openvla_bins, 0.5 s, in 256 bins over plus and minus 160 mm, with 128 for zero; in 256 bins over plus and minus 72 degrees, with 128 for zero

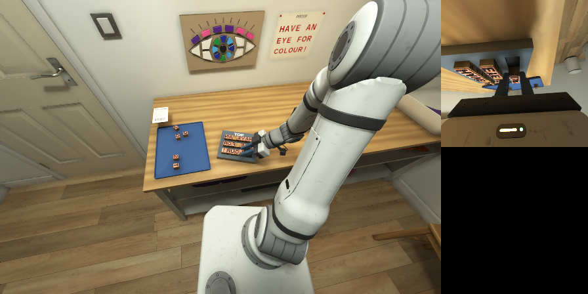R 106 20 700, -68 34 65, -16 79 -59, 23. Camera 620, 0 -59 -80

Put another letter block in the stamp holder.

127 130 131 128 128 128 88
